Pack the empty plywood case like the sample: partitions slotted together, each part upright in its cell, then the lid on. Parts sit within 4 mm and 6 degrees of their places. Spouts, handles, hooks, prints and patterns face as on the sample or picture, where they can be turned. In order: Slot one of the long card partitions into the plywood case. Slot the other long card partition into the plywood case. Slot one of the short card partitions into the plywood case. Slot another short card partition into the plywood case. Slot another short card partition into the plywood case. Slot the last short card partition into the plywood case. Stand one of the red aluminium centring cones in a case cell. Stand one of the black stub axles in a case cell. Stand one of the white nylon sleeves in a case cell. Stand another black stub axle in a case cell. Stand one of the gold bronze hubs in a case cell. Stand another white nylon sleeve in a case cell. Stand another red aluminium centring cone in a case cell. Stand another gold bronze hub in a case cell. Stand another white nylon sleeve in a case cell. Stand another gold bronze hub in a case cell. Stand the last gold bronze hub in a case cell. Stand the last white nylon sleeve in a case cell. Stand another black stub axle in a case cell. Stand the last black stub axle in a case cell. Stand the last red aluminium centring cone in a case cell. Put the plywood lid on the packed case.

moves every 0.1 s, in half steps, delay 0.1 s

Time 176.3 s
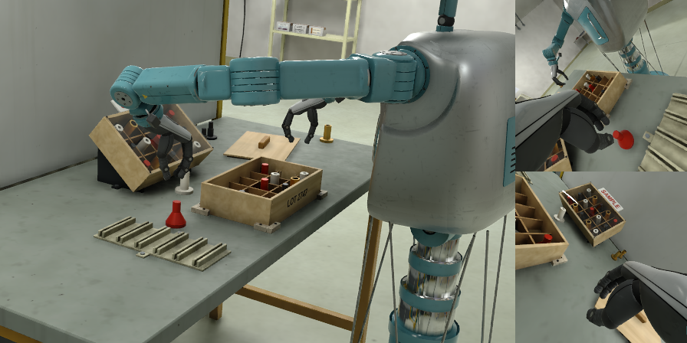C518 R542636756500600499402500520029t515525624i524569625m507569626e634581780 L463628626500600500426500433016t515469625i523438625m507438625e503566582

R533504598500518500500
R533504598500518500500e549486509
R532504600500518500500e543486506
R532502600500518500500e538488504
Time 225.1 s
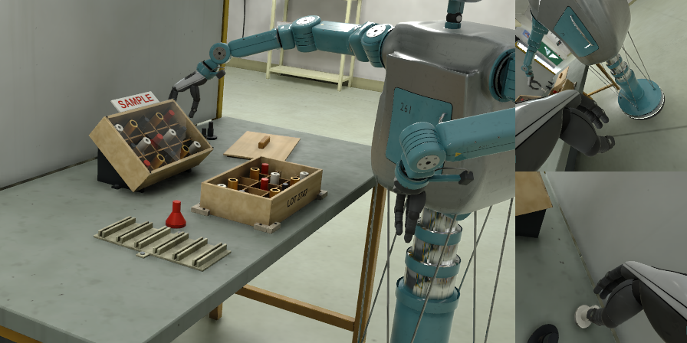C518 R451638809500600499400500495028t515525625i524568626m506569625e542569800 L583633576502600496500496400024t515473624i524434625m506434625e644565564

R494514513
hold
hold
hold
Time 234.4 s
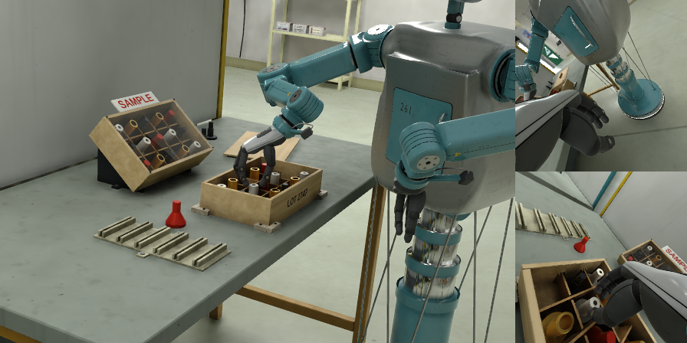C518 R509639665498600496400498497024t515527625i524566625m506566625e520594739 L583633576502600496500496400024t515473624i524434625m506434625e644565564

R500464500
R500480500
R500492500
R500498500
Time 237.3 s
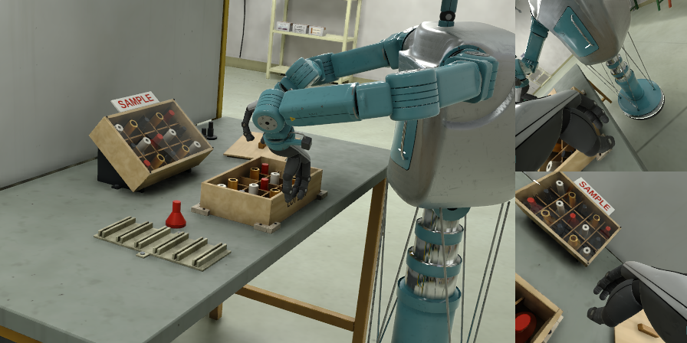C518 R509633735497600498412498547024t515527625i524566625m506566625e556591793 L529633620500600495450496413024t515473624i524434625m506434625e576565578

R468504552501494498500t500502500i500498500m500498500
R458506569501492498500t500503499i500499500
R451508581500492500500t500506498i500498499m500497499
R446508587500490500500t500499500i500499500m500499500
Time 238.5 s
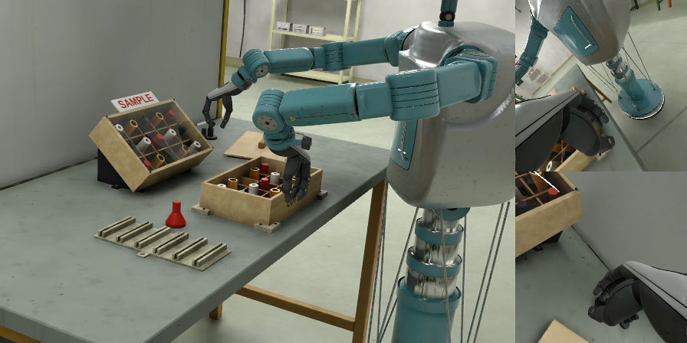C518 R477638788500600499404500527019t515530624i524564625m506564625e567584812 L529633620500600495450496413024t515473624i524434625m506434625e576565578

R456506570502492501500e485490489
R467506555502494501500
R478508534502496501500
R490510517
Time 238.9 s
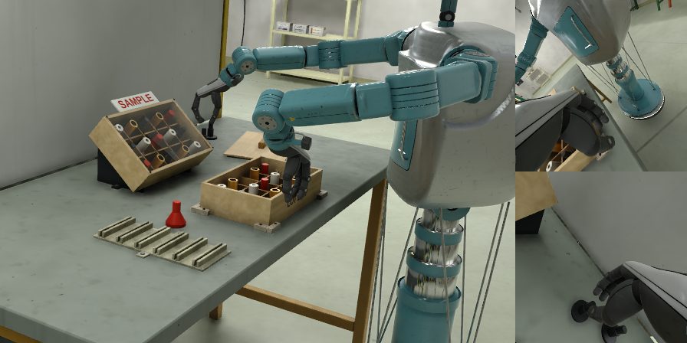C518 R469639800500600500403500523019t515530624i524564625m506564625e564582809 L529633620500600495450496413024t515473624i524434625m506434625e576565578

R497508507
hold
hold
hold
R501514498
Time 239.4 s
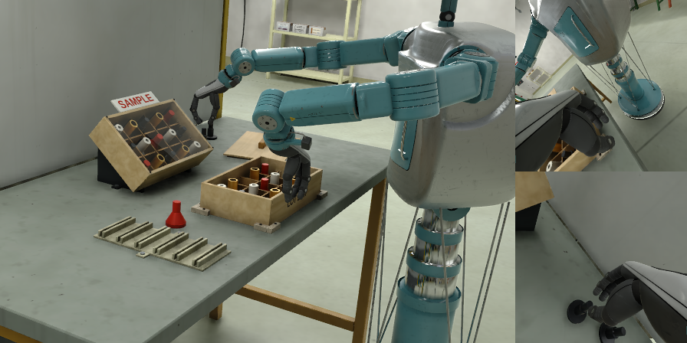C518 R469640801500600500403500522019t515530624i524564625m506564625e564583809 L529633620500600495450496413024t515473624i524434625m506434625e576565578

R501526498
R499530497
R499528497500498500500
R500518500
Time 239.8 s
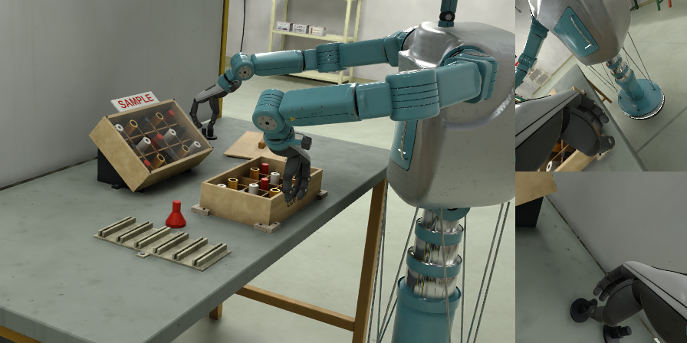C518 R469645801500600500403500522019t515530624i524564625m506564625e564585808 L529633620500600495450496413024t515473624i524434625m506434625e576565578

hold
hold
Rt500502500i500498500m500497500
Rt500504500i500496500m500495500
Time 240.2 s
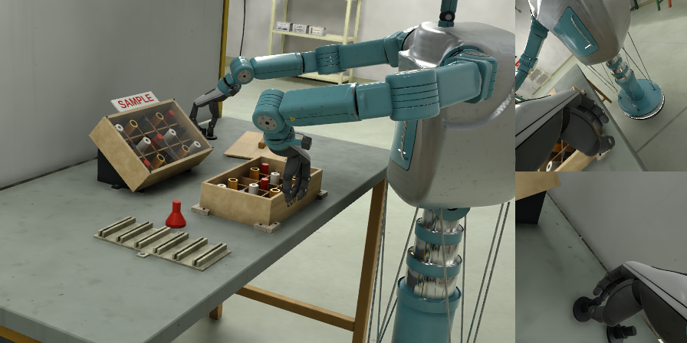C518 R469647801500600500402500522018t515530624i524564625m506563625e564586807 L529633620500600495450496413024t515473624i524434625m506434625e576565578

Rt500504500i500495500m500495500
Rt500504500i500495500m500495500
Rt500504500i500495500m500495500
Rt500499500i500495500m500500499
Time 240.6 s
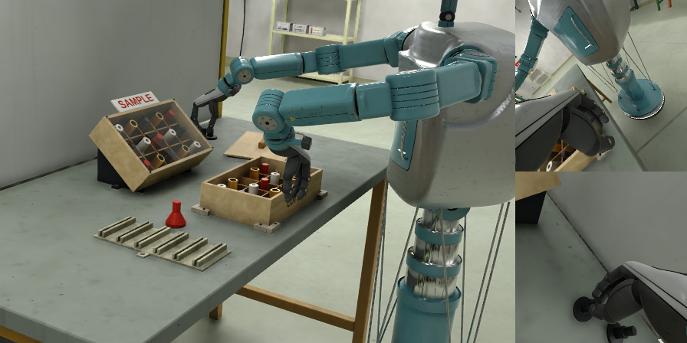C518 R469647801500600500402500522009t515534625i524558625m506558626e564586807 L529633620500600495450496413024t515473624i524434625m506434625e576565578

Rm500500499
Rt500507498i499498499m500496498
Rt501514496i499497498m500493498
Rm500494498
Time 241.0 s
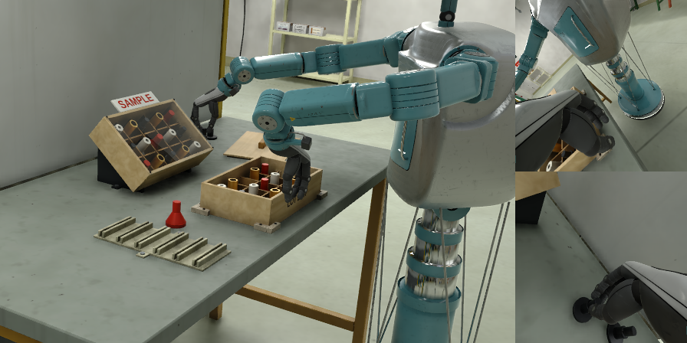C518 R469647801500600500402500522008t515534624i524556625m506557625e564586807 L529633620500600495450496413024t515473624i524434625m506434625e576565578

Rt501513496i499496498
hold
Rm499494498
hold
hold
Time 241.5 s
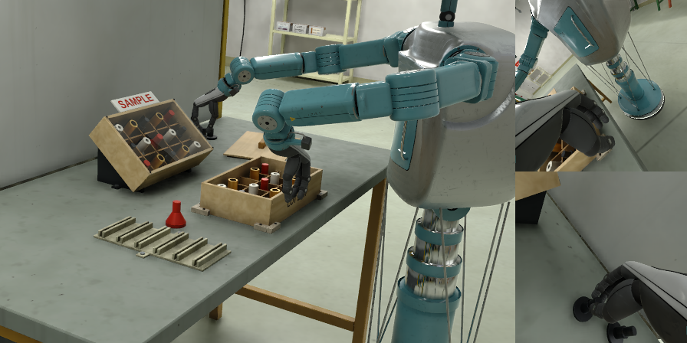C518 R469647801500600500402500522007t515535624i524556625m506557625e564586807 L529633620500600495450496413024t515473624i524434625m506434625e576565578

R500492500
R502484496
R505478485500496500500m500493497
R510478467500490500500t501511497
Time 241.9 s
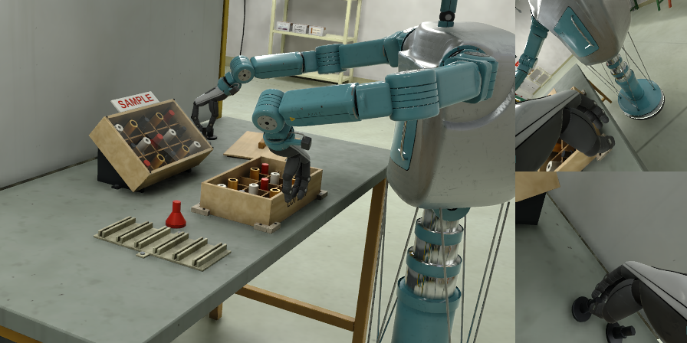C518 R469645800500600500402500521007t515535624i524557625m506557626e564585808 L529633620500600495450496413024t515473624i524434625m506434625e576565578

R516474444500482500500t501512496i499495498
R522472420500474500500t501514496i499494498m500492496
R528470407498470499500t501515495i499493498
R531468402498468499500t501516495i498493498m499491496e498486504
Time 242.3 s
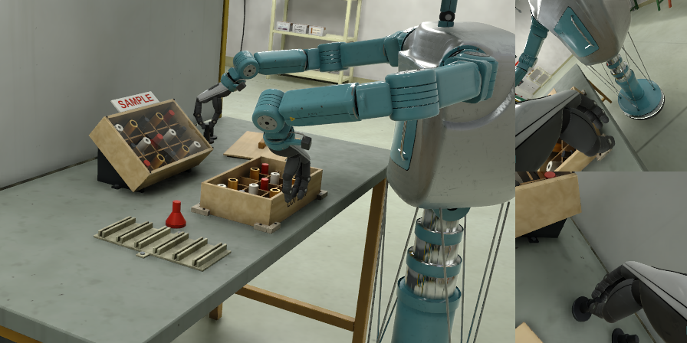C518 R473640786500600500400500506006t516535624i524556625m507557626e566584810 L529633620500600495450496413024t515473624i524434625m506434625e576565578

R530468399500468500500
R530470397500468500500
R530470397498468499500
R530470399498466499500
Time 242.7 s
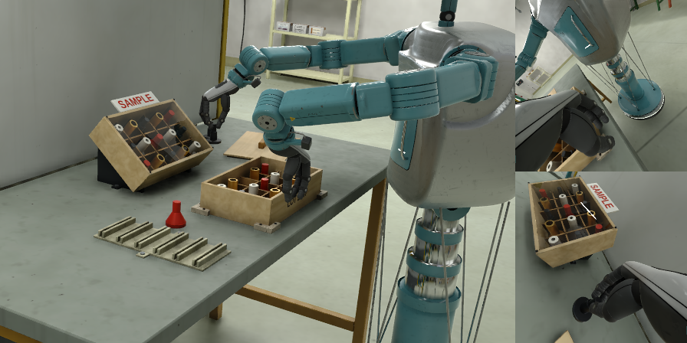C518 R479633764500600500402500482006t516536624i524557625m506557626e564582809 L529633620500600495450496413024t515473624i524434625m506434625e576565578

R532472398501466498500
R532472398501468498500
R530476397500468500500e473492468
R531482396498466499500e472492464
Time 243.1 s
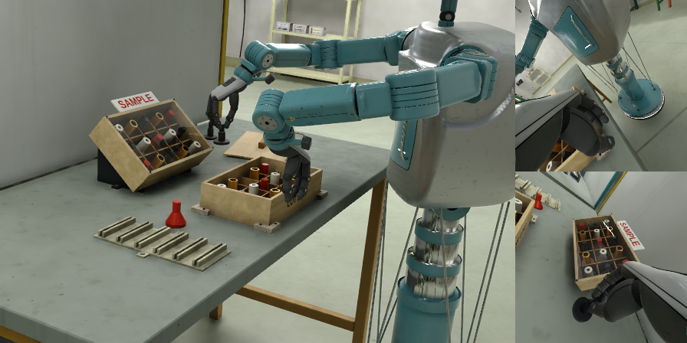C518 R486627742500600501409500458006t516536624i523557625m506557626e558581803 L529633620500600495450496413024t515473624i524434625m506434625e576565578

R531486396498466499500
R531490396500466500500
R531494396500466500500
R531494396498466499500
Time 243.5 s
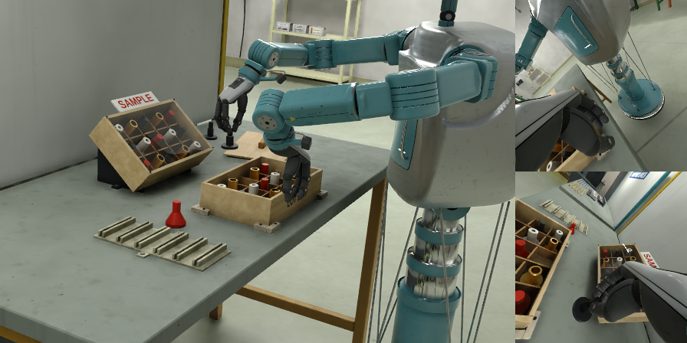C518 R493625719500600501423500436006t516536624i523557625m506557626e552582792 L529633620500600495450496413024t515473624i524434625m506434625e576565579

R531496396498466499500
R530496397500468500500e475496434
R528498403500470500500e479494434
R528500414500472500500
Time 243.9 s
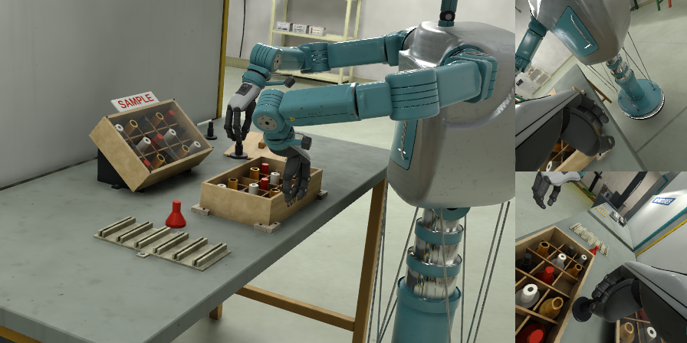C518 R499624697500600501441501419006t516536624i523557625m506557626e546581778 L529633620500600495450496413024t515473624i524434625m506434625e576565579

R520502436499480502500
R512502459499486502500t500515495m500491495
R506502481
R502500495498498499500
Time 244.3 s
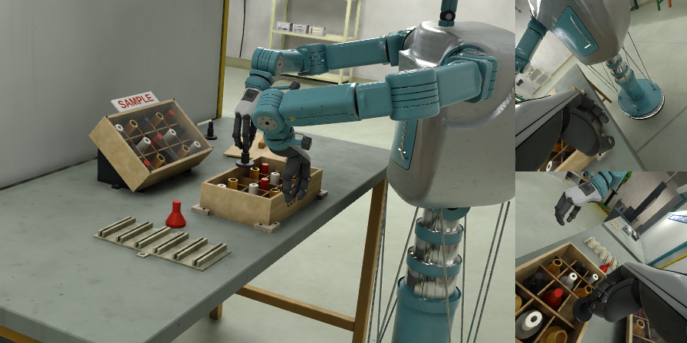C518 R503625684500600501453500412006t516535624i523557625m506557625e545582770 L529633620500600495450496413024t515473624i524434625m506434625e576565579

hold
R500498500
R500500500
R500510500499500502500
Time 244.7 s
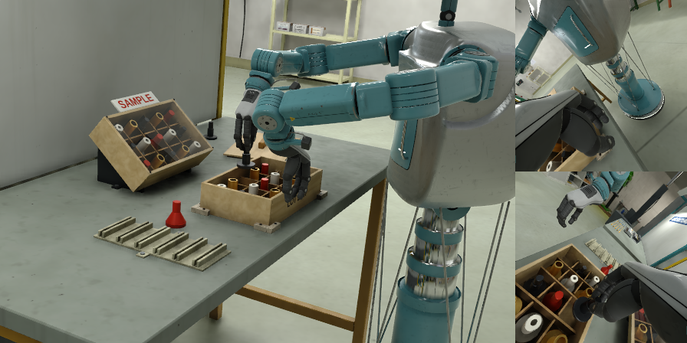C518 R503625684500600500453500412006t516535624i523557625m507557625e545582770 L529633620500600495450496413024t515473624i524434625m506434625e576565579

R499524502498500505500
R499542502
R499554502
R500556500
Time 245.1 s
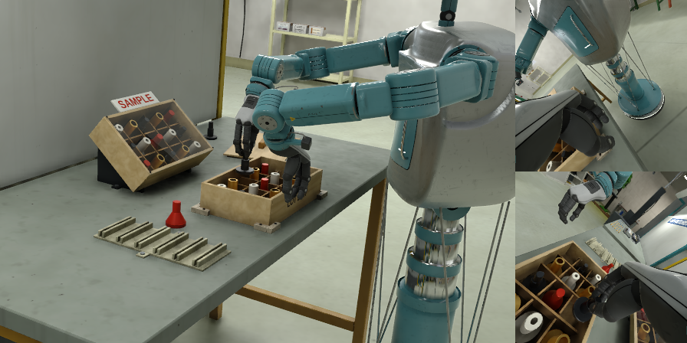C518 R502632684498600499453498412006t515535624i523557625m507557625e547587771 L529633620500600495450496413024t515473624i524434625m506434625e576565579

R500552500
R500542500
R500530500
R500518500
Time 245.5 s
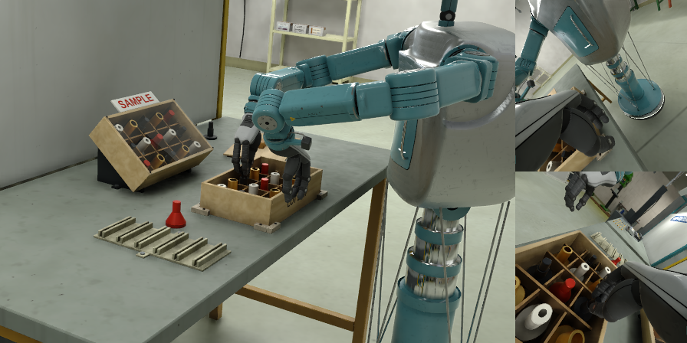C518 R502642684498600499453498412006t515535624i523557625m507557625e548592770 L529633620500600495450496413024t515473624i524434625m506434625e576565579

R502512501
hold
hold
R500502500t499511496i499495498m499493496
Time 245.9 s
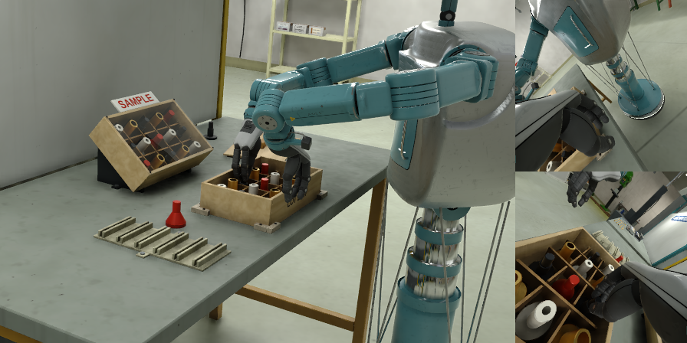C518 R503645684498600499453498412006t515535624i523556625m507557625e549593770 L529633620500600495450496413024t515473624i524434625m506434625e576565579

Rt500504499i500498500m500497499
Rt500499500i500501500m500501500
R500502500i500502500m500501500
Rt500498500i500502500m500502500
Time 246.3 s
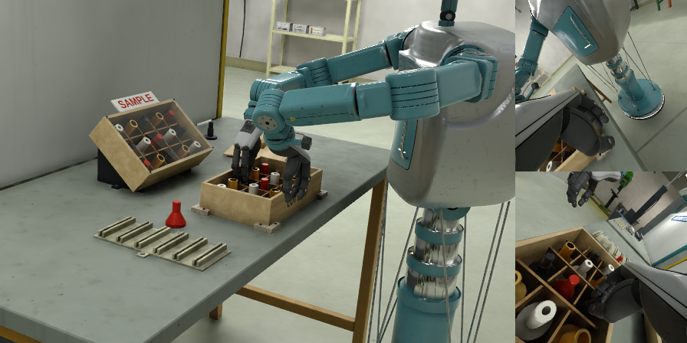C518 R502645684498600499453498412009t515533625i524558626m506558625e549593770 L529633620500600495450496413024t515473624i524434625m506434625e576565579

Rt500498500i500503500m500502500
Rt500498500m500503500
hold
R500490500i500501500
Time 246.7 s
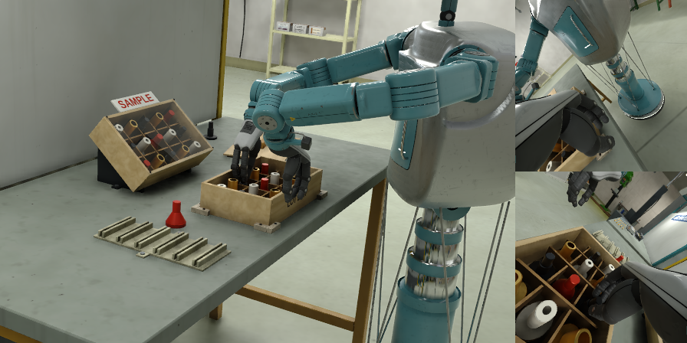C518 R503645684498600499453498412014t515531625i524560625m506561625e549593770 L529633620500600495450496413024t515473624i524434625m506434625e576565579

R500474500i500501500e493482506
R499462502500502500500t500498500i500503500m500503500
R498458505
R496462520498506499500m500502500
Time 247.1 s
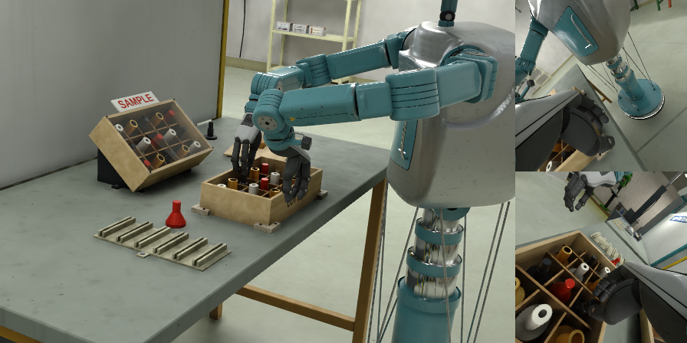C518 R502638685498600499453498412018t515530625i524563625m506564625e547589771 L529633620500600495450496413024t515473624i524434625m506434625e576565579

R491476544500514500500
R484490570500522500500
R480498590501528498500
R478502599501532498500
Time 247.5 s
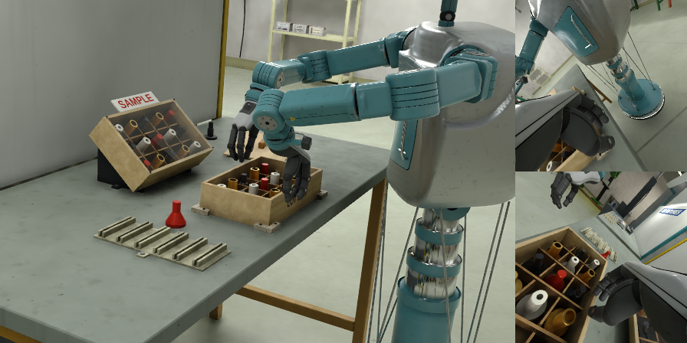C518 R499635699498600499440498420019t515529625i524564626m506564625e550588782 L529633620500600495450496413024t515473624i524434625m506434625e576565579

R476502603500534500500e526494570
R478504604500534500500e529492568
R478504604501534498500e531494562
R478504604501534498500e532494556
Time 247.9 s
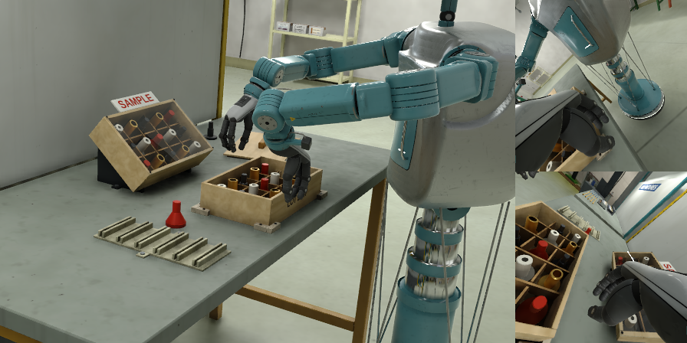C518 R495635721498600500421498438019t515529625i524564626m506564625e556587797 L529633620500600495450496413024t515473624i524434625m506434625e576565578

R476504603500534500500e532494551
R476504603500534500500e532494547
R478504604501534498500e531494542
R477504606501534498500e529492537
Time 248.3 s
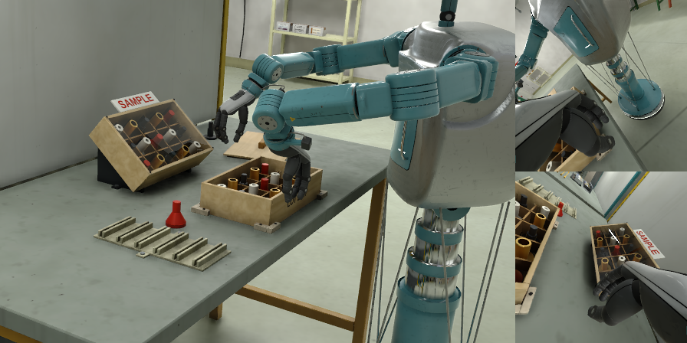C518 R490636744498600500408498460019t515529625i524564626m506564625e563585807 L529633620500600495450496413024t515473624i524434625m506434625e576565578

R477504606500532500500e528492535
R478504604500532500500e526492529
R476504603500534500500e523492523
R476504603500534500500e520492520
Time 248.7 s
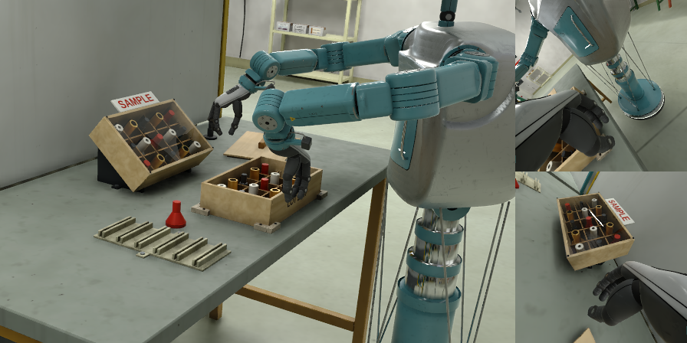C518 R485637767499600500401499485019t515529625i524564626m506564625e569584814 L529633620500600495450496413024t515473624i524434625m506434625e576565579

R478504604500534500500
R478504604500534500500
R477504606501534498500
R478504604501534498500
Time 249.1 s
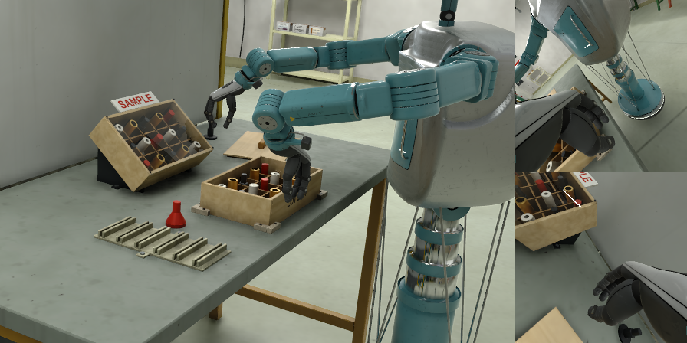C518 R480638790500600499401500510019t515529625i524564626m506564625e572583816 L529633620500600495450496413024t515473624i524434625m506434625e576565579

R476504603502534501500
R477504601502534501500
R478504599500532500500
R480502590500528500500e485494489
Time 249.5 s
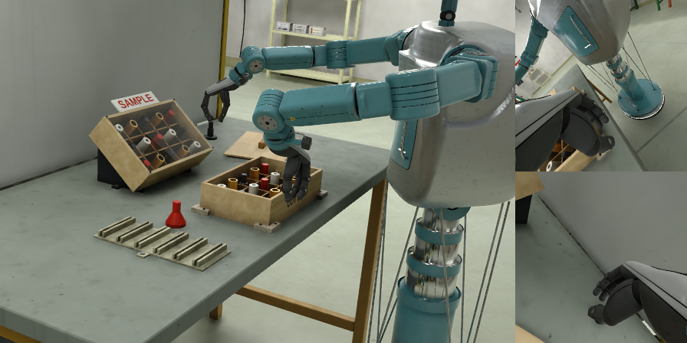C518 R476639812500600499406500535019t515529625i524564626m506564625e571583815 L529633620500600495450496413024t515473624i524434625m506434625e576565579

R484502574502524501500e483492488
R489504550502516501500
R493510525500508500500
R497510512500504500500
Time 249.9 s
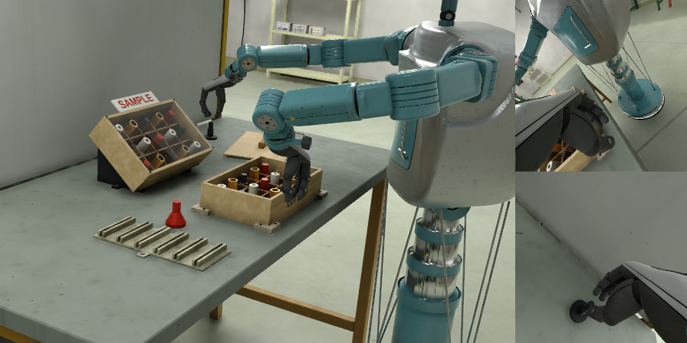C518 R473640824500600499411500546019t515529625i524564626m506564625e568582813 L529633620500600495450496413024t515473624i524434625m506434625e576565579

hold
hold
hold
R500514500
R498526499502500501500
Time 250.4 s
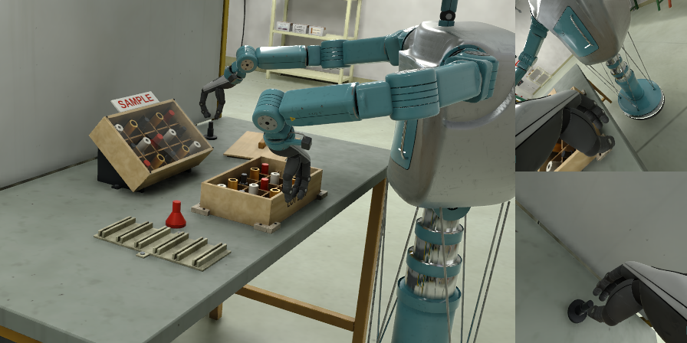C518 R473641825500600500412500547019t515529625i524564626m506564625e567583812 L529633620500600495450496413024t515473624i524434625m506434625e576565579

R499530497
R501526498
R500516500
hold
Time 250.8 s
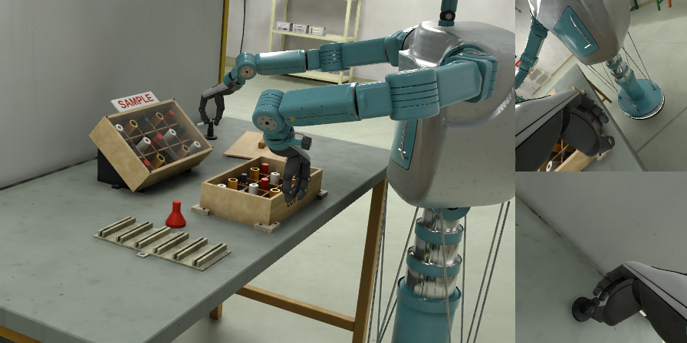C518 R473647824500600500412499547019t515529625i524564626m506564625e567585811 L529633620500600495450496413024t515473624i524434625m506434625e576565579

hold
Rt500504500i500497500m500497500
Rt500506500i500495500m500495500
Rt500506500i500494500m500495500
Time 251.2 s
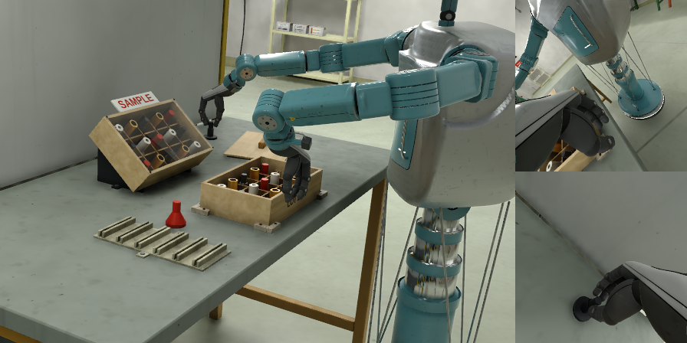C518 R473647824499600500412499547014t515532625i524561626m506562625e567585811 L529633620500600495450496413024t515473624i524434625m506434625e576565579

Rt500506500i500494500m500495500
Rt500501500i500498500m500495500
Rt500504499i500497499m500499499
Rt501510497i499495498m500497498
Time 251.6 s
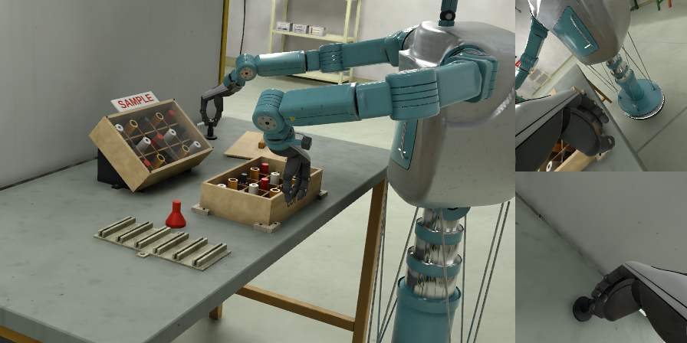C518 R473647824499600500412499547009t515534625i524558626m506558626e567585811 L529633620500600495450496413024t515473624i524434625m506434625e576565579

Rt502514495i499494497m500496497
hold
Rt501513496i498493498m499494498
hold
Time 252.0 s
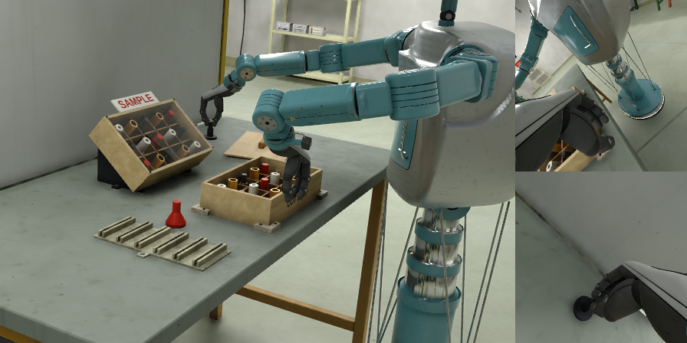C518 R473647824500600500412499547007t515536624i524558625m507558625e567585811 L529633620500600495450496413024t515473624i524434625m506434625e576565579

hold
hold
R500492500
R501484498
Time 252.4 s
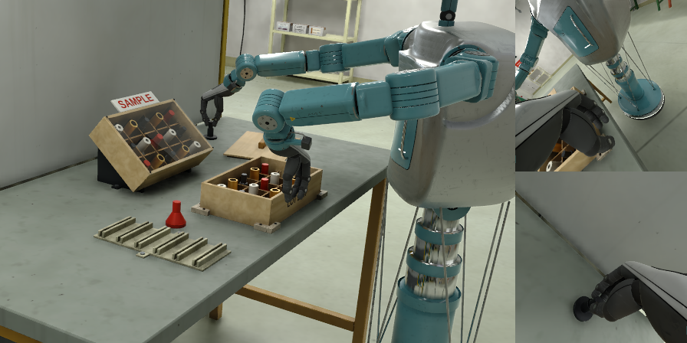C518 R473647824500600500412499547006t515536625i524557626m506558625e567585811 L529633620500600495450496413024t515473624i524434625m506434625e576565579

R507480485
R514480469
R526482446t502514495m500494497
R536482424t502516495i498492497m500493497
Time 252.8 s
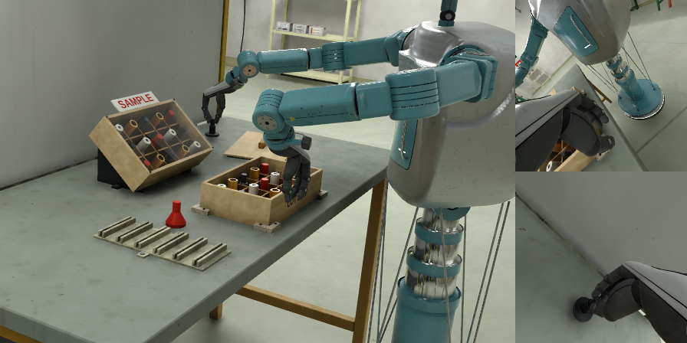C518 R476643818499600500412499547006t515536625i524557626m506558625e570584815 L529633620500600495450496413024t515473624i524434625m506434625e576565579

R543482409t502517494i498491496m500493496
R545480404e511492514
R546478402
R546478402
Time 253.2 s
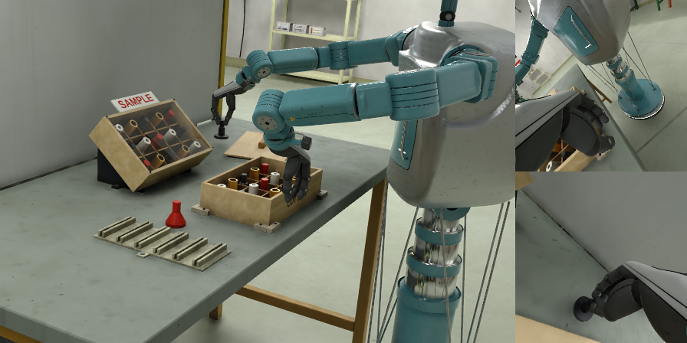C518 R485638797499600501412499547006t515536624i524557625m506558625e574583818 L529633620500600495450496413024t515473624i524434625m506434625e576565578

R546480402
R546480402
R546480402
R546480402e472504474
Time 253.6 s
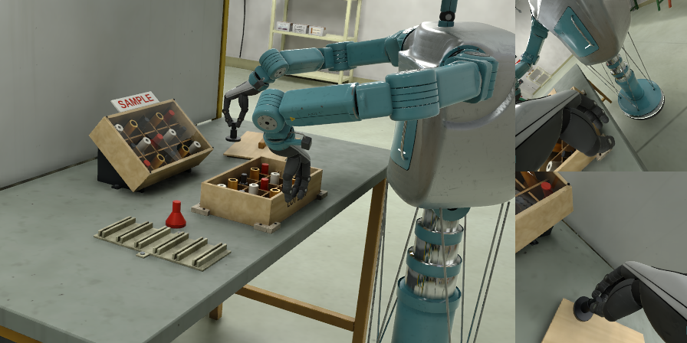C518 R495634776499600500412499547006t515536624i524557625m506558625e571585815 L529633620500600495450496413024t515473624i524434625m506434625e576565578

R546480402e466504467
R546478402e463508460
R546480402e460510452
R546480402
